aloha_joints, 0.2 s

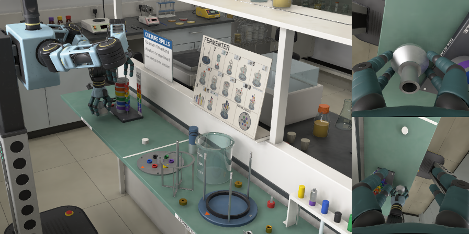R joints 110 62 -94 129 -74 95 48, 360 -198 311, 0 0 -100, -95 -32 0, 79, tips 18 -48 131, 19 48 131, -19 47 131, -19 -47 131. L joints 82 28 -115 112 -109 67 110, 352 64 49, 0 0 -100, 94 35 0, 58, tips 19 36 131, 19 -38 131, -19 -39 131, -19 36 131. Torso joints 759. Base. Camera -364 -1909 925, 46 79 -41, 86 -51 0
[1.426, 0.485, -2.003, 1.953, -1.902, 1.164, 1.923, 0.52, 0.019, 0.036, 0.131, 0.019, -0.038, 0.131, -0.019, -0.039, 0.131, -0.019, 0.036, 0.131, 1.924, 1.090, -1.639, 2.254, -1.292, 1.652, 0.842, 0.71, 0.018, -0.048, 0.131, 0.019, 0.048, 0.131, -0.019, 0.047, 0.131, -0.019, -0.047, 0.131, 0.759, 0.000, 0.000, 0.000]

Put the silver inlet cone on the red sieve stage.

[1.559, 0.537, -1.912, 2.064, -1.751, 1.271, 1.913, 0.39, 0.019, 0.023, 0.130, 0.019, -0.017, 0.128, -0.019, -0.018, 0.128, -0.019, 0.017, 0.128, 1.928, 1.089, -1.636, 2.252, -1.287, 1.655, 0.842, 0.71, 0.018, -0.048, 0.131, 0.019, 0.047, 0.131, -0.019, 0.047, 0.131, -0.019, -0.047, 0.131, 0.757, 0.000, 0.000, 0.000]
